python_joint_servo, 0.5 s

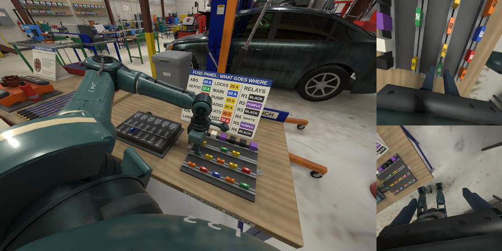R joints 153 35 -120 87 -42 105 -135, 393 -200 440, 0 0 -100, 0 -100 0, 110. L joints 107 63 -120 121 89 -74 -15, 377 267 68, 0 0 -100, -95 -31 0, 22. Torso joints 350. Base. Head 43 40. Camera 92 58 488, 56 52 -64, 68 -73 0
right.servo_j([2.670, 0.606, -2.094, 1.511, -0.733, 1.829, -2.365])
right.gripper.move(0.110)
left.servo_j([1.863, 1.091, -2.088, 2.117, 1.554, -1.289, -0.260])
left.gripper.move(0.022)
torso.move(0.350)
base.move(0.000, 0.000, 0.000)
head.move(0.751, 0.698)

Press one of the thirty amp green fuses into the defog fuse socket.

left.servo_j([1.846, 1.094, -2.094, 2.116, 1.535, -1.272, -0.256])
head.move(0.749, 0.697)
